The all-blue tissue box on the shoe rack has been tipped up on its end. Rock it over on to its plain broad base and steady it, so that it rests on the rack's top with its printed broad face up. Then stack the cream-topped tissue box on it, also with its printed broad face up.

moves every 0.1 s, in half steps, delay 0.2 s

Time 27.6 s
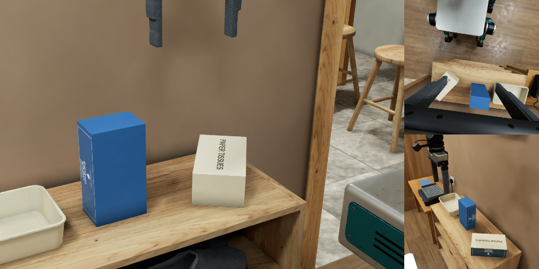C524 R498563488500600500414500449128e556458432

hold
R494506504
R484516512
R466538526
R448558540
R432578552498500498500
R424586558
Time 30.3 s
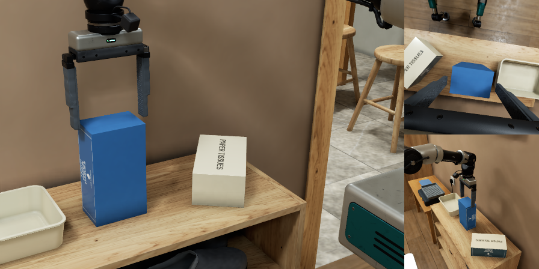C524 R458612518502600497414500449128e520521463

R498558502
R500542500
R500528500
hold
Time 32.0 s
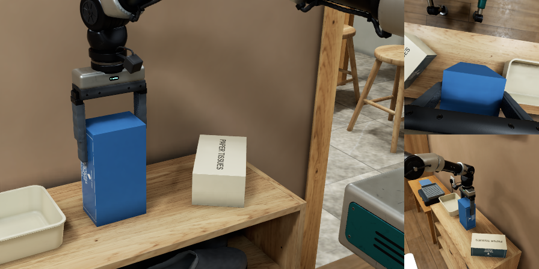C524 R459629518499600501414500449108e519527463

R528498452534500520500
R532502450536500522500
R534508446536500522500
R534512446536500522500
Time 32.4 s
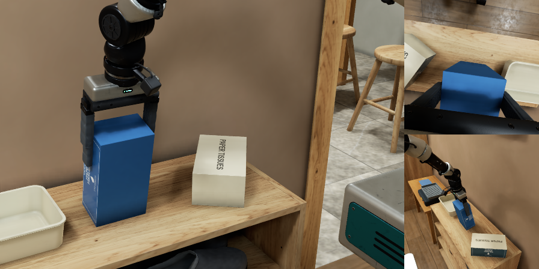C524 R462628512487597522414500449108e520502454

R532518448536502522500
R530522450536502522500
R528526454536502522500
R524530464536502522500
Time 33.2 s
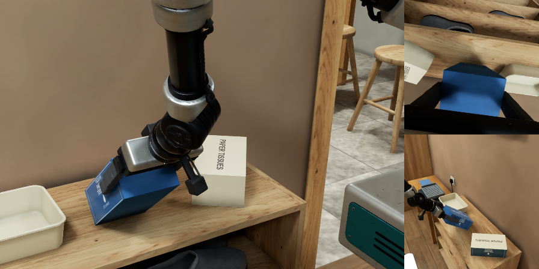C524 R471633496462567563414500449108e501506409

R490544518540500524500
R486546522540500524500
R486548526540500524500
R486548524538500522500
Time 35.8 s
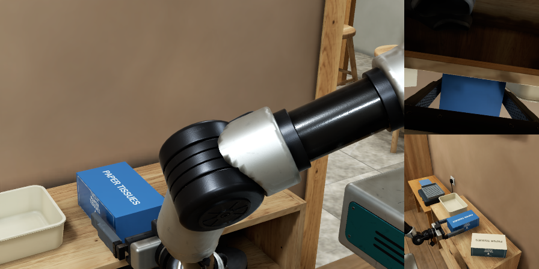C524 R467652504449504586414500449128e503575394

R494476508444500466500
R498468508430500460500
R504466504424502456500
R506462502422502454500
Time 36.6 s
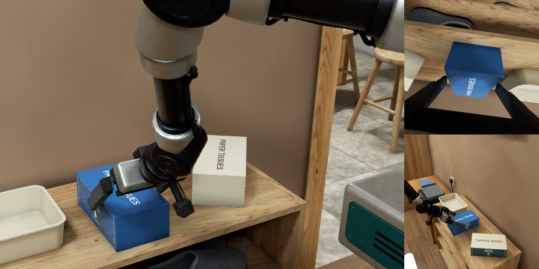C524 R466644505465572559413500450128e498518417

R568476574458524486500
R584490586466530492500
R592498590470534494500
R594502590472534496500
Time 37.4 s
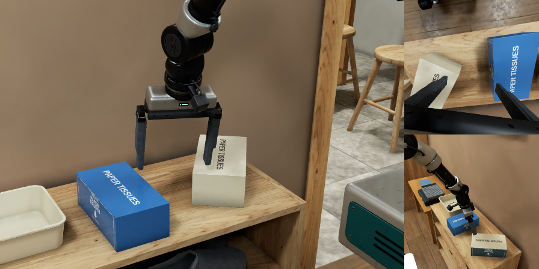C524 R491638528492598520403497478128e533503467

R586502584478532494500
R570502568482526496500
R550502548486518498500
R528500526492510498500
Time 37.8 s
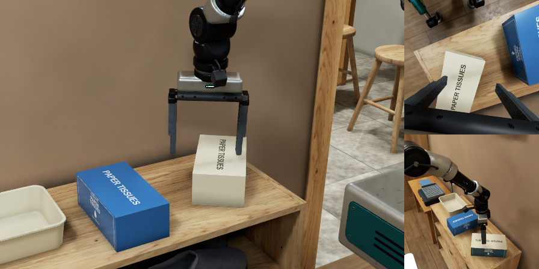C524 R507638544498600506400499499128e543514479

R512500512
R504500504500502500500
hold
hold
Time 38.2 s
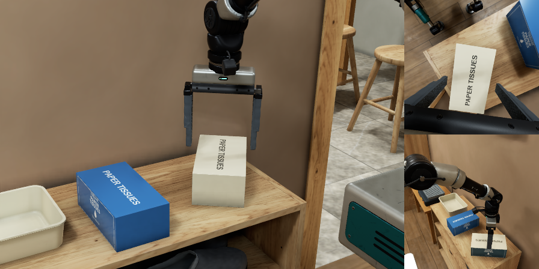C524 R513639550500600499400500508128e547522483

hold
hold
R500512500
R500530500
R500554500
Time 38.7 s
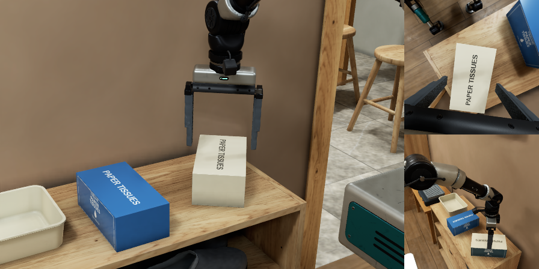C524 R514638550500600500400500508128e547522483

R500572500
R500580498
R500574498
R500554500
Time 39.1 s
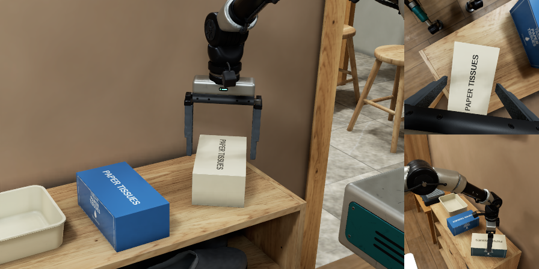C524 R514644550500600500400500508128e547528484

R500536500
R500518500
R500508500
hold
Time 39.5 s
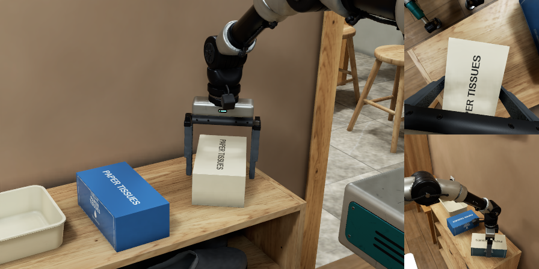C524 R514657550500600500400500508128e546537484

R500500500500500500475
R500500500
hold
hold
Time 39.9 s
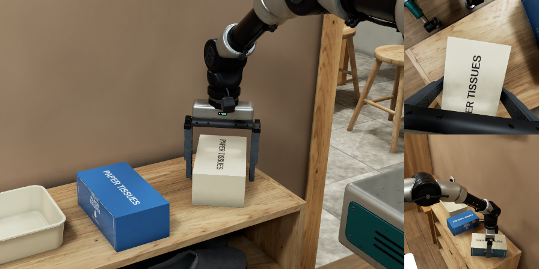C524 R514658550500600500400500508128e546538484

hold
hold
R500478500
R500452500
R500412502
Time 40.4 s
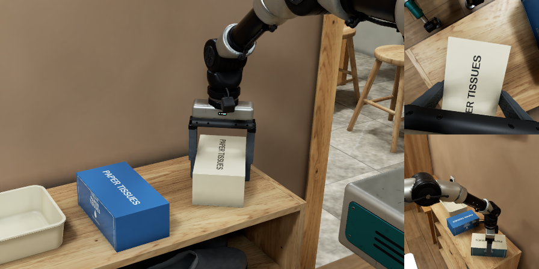C524 R514658550500600500400500508108e546538484

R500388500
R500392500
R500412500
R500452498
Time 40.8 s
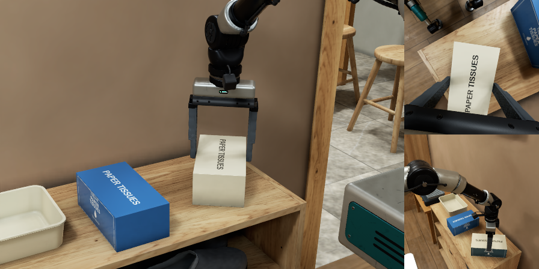C524 R513643550499600500400499508111e547527484

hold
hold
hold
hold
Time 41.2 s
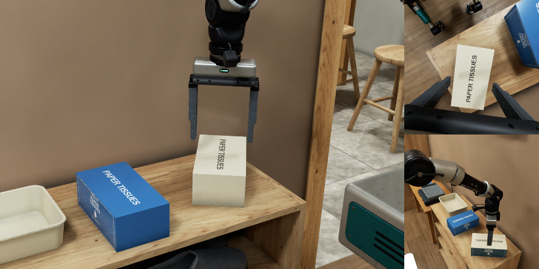C524 R514634550500600500400500508110e547518482

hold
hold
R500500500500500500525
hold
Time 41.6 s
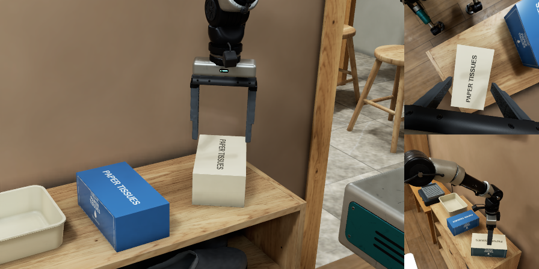C524 R513634550500600500400500508103e547518482

hold
hold
R500506500
R500516500
R500534500
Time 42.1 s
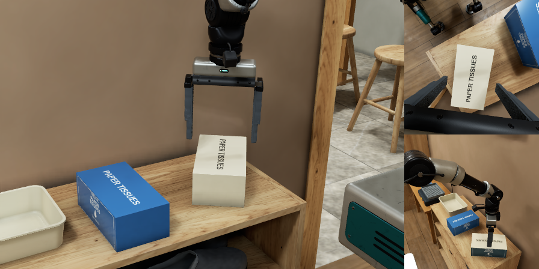C524 R513634550500600500400500508128e547518482

R500554502
R500570502
R500580502
R500578500
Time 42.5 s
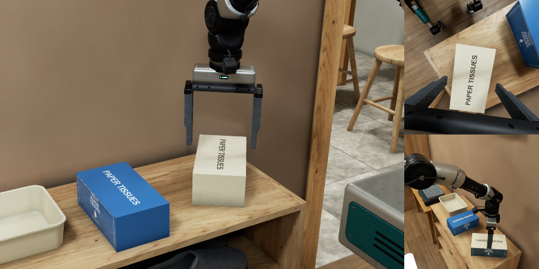C524 R513638550500600500400500508128e547522483

R500570500
R500554500
R500536500
R500522500
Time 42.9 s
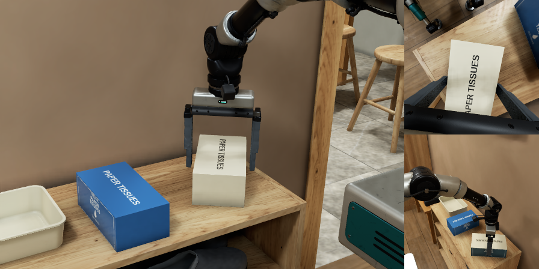C524 R513653550500600499400500508128e546534484

hold
hold
hold
R500500502500498500475
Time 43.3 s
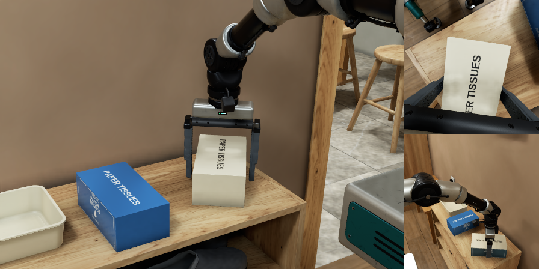C524 R514658550500600500400500508128e546539484

hold
R500500500
hold
hold
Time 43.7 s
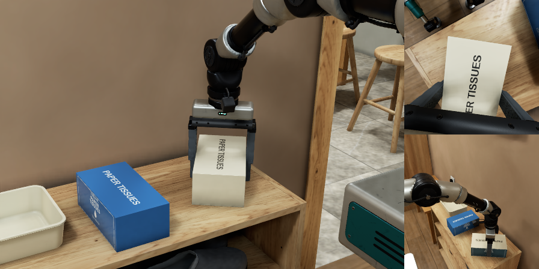C524 R514658550500600500400500508108e546539484

hold
R500476500
R500450500
R500410502
R500390500
R500392500
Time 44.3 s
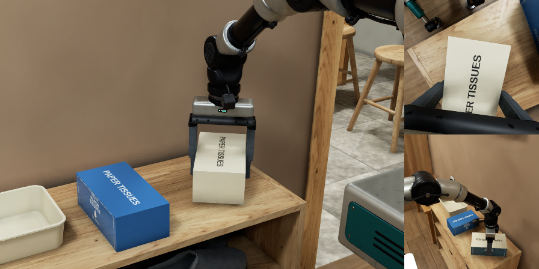C524 R513656550500600500400500507108e546535484

R500414498
R500450498
hold
hold
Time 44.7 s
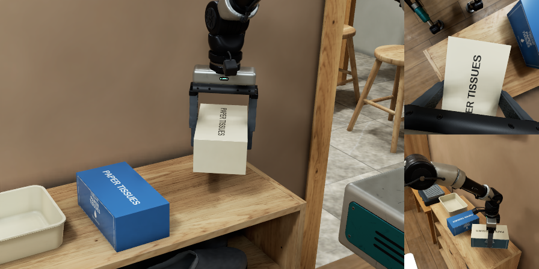C524 R514637550500600500400500507108e547521483

R500498500
hold
R498498498
R490498492500496500500
R474496480500492500500
R450496460500484500500
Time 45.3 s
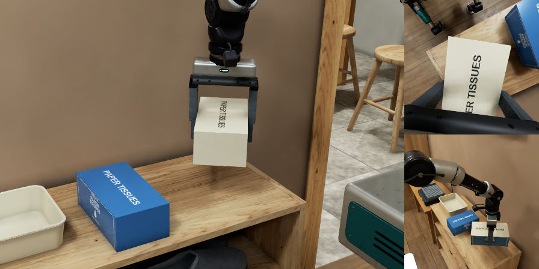C524 R513634550500600500400500507108e547519482

R428494442500476500500
R410492428500468500500
R402490424500466500500
R398492420500466500500
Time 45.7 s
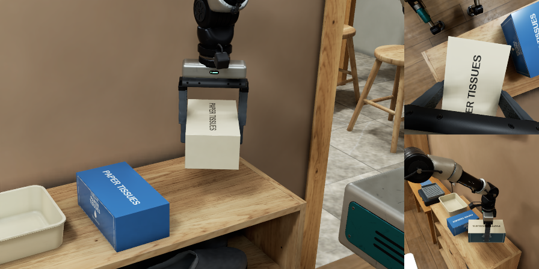C524 R506634544500600500400500499108e543516480

R396496418500464500500
R396500418500464500500
R398504418500464500500
R400508420500466500500
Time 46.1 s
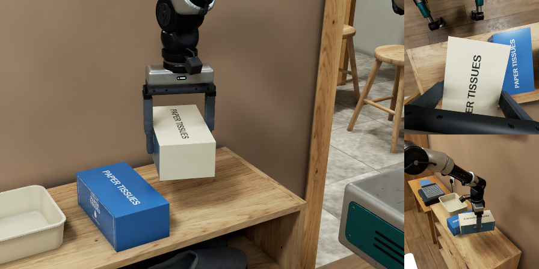C524 R488633531500600500402500478108e534513473

R404508424500468500500
R422514438500474500500
R444520454500480502500
R468524474
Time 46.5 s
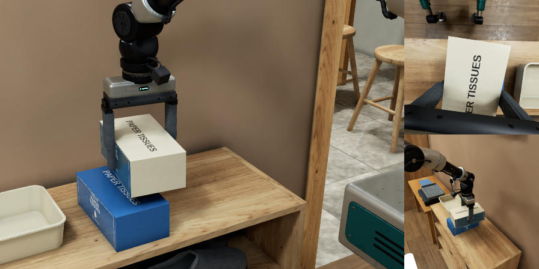C524 R470634516500600500409500458108e525516466

R484524488
R496520496500498500500
R498512500
hold
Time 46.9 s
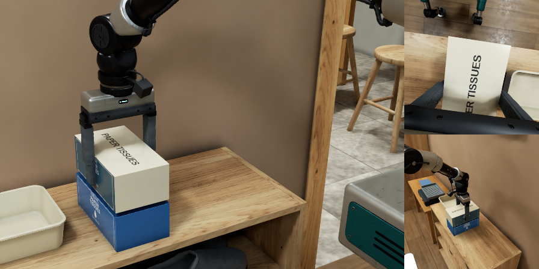C524 R463638510500600500414500450108e521520464

hold
hold
R500502500500500500520
hold
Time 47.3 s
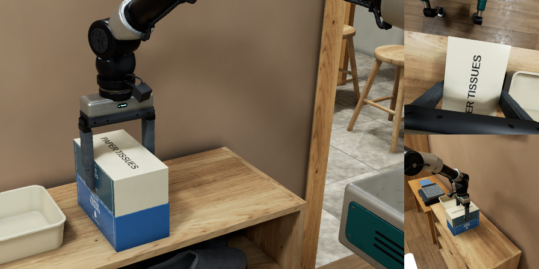C524 R463639510500600500414500449108e521521464

hold
hold
R502498500
R500488500
R500474500
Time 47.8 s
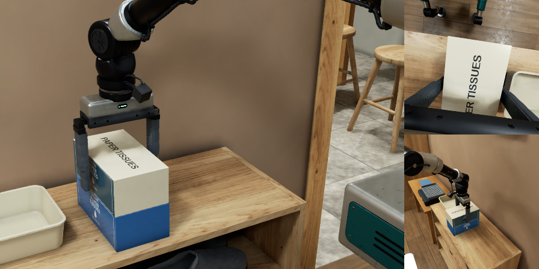C524 R463640510500600500414500449128e521522464

R500448500
R500426500
R500404502
R500396500
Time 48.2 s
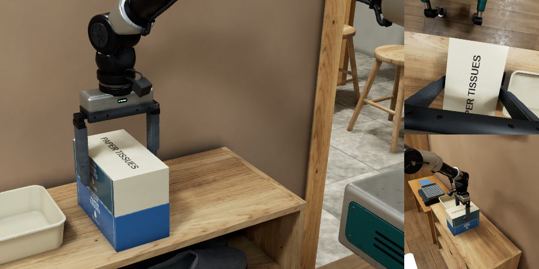C524 R463636510500600500414500449128e521518463

R502396500
R500404500
R500426500
R500448500
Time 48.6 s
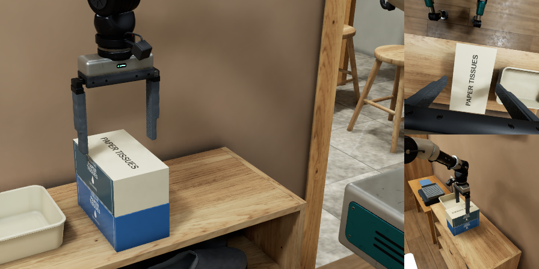C524 R463618510500600500414500449128e524507461

hold
R500488500
hold
hold
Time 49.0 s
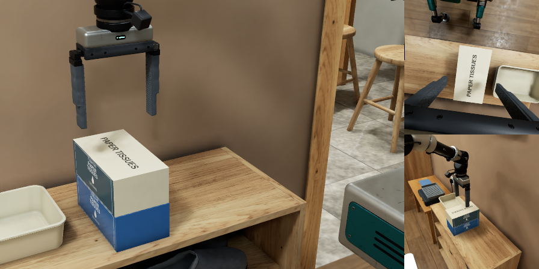C524 R463607510500600500414500449128e526501460

hold
hold
hold
hold
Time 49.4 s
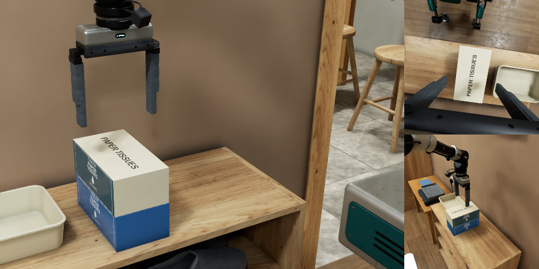C524 R463607510500600500414500449128e526501460

hold
hold
hold
hold
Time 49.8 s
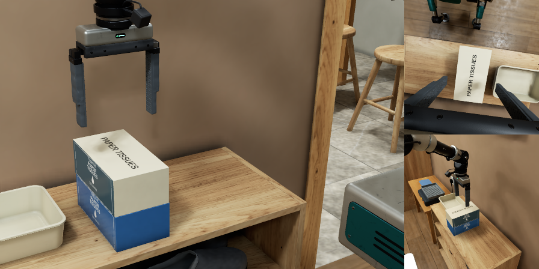C524 R463607510500600500414500449128e526501460

hold
hold
hold
hold
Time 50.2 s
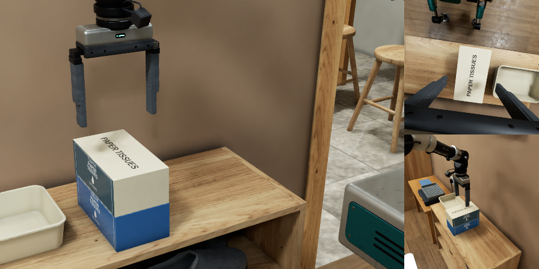C524 R463607510500600500414500449128e526501460

done
